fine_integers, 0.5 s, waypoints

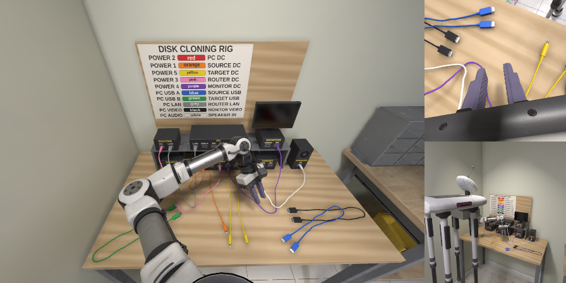R 632 -112 123, -35 -44 -83, -76 65 -2, 25. Base. Camera 255 14 672, 78 13 -61, 16 -99 0
63206,-11161,12343,10751,-23495,3590,2463,0,0,0

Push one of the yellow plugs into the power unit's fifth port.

57542,-5135,10563,2627,-24738,1130,2463,2,0,0
